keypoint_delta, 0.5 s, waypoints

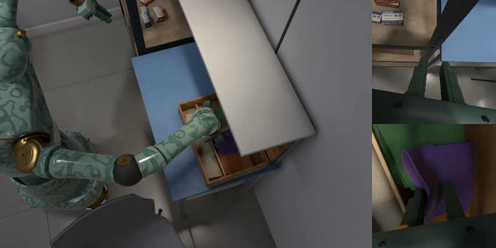R 137 1094 425, 37 92 13, 86 -39 32, 26. L -309 942 863, 60 80 3, 12 -5 -99, 19. Base. Camera 1144, 0 92 40, 100 0 0

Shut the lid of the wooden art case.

R486467495 L499500500500500499500500499 B500500500
